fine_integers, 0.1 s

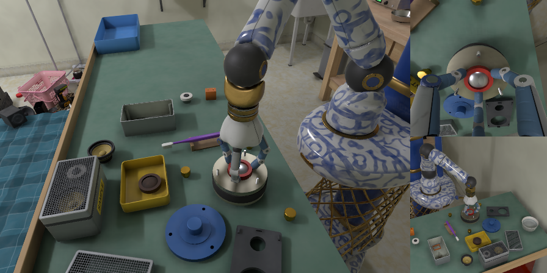R 476 86 949, 0 2 -100, -36 93 2, 51, tips 0 -33 146, 29 17 146, -28 17 147. Base. Camera 684 469 1413, -24 -72 -65, -94 35 -4
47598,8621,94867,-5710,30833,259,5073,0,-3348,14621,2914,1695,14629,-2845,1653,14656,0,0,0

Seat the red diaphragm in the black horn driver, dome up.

47603,8627,94795,-5844,30810,258,3611,0,-3099,14571,2614,1495,14529,-2545,1453,14556,-18,-3,0
